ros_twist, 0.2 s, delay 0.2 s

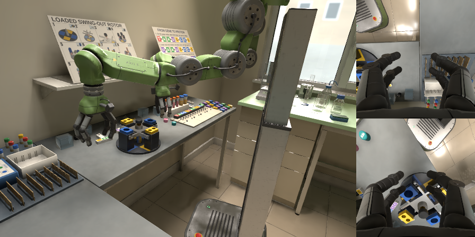R 407 110 154, -9 -6 -99, -65 76 1, 47, tips 19 -32 146, 18 31 146, -18 31 146, -18 -32 147. L 462 538 185, -1 0 -100, 31 95 0, 63, tips 18 39 146, 18 -40 146, -18 -40 147, -18 39 146. Base. Camera -13 1083 527, 31 -88 -35, -93 -35 7

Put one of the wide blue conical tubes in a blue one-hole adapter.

right_twist: {linear: {x: -0.009, y: -0.210, z: 0.006}, angular: {x: -0.08, y: 0.21, z: -1.25}}
right_gripper: {position: 0.047}
right_thumb: {thumb_x: 0.000, thumb_y: 0.000, thumb_z: 0.000}
right_index: {index_x: 0.000, index_y: 0.000, index_z: 0.000}
right_middle: {middle_x: 0.000, middle_y: 0.000, middle_z: 0.000}
right_ring: {ring_x: 0.000, ring_y: 0.000, ring_z: 0.000}
left_twist: {linear: {x: 0.000, y: 0.000, z: 0.000}, angular: {x: 0.00, y: 0.00, z: 0.00}}
left_gripper: {position: 0.063}
left_thumb: {thumb_x: 0.000, thumb_y: 0.000, thumb_z: 0.000}
left_index: {index_x: 0.000, index_y: 0.000, index_z: 0.000}
left_middle: {middle_x: 0.000, middle_y: 0.000, middle_z: 0.000}
left_ring: {ring_x: 0.000, ring_y: 0.000, ring_z: 0.000}
cmd_vel: {linear: {x: 0.000, y: 0.000}, angular: {z: 0.00}}
